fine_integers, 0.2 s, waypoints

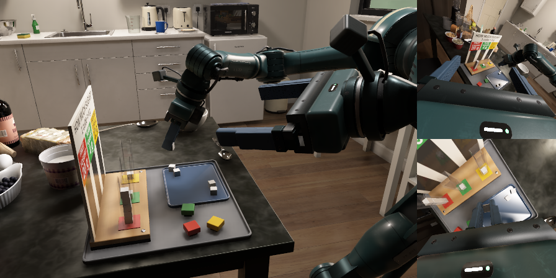R 598 -205 138, 41 -12 -90, -28 -96 0, 15. L 481 116 316, 74 -63 -22, -60 -78 20, 110. Base. Camera 572 501 454, -9 -91 -40, -99 10 -2
59817,-20501,13780,29773,-4284,6679,1543,48083,11597,31629,20380,-5191,15051,11000,0,0,0

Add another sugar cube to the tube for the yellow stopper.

63868,-21892,15954,30280,-2097,6925,1343,48090,11601,31627,20380,-5192,15048,11000,-2,2,0
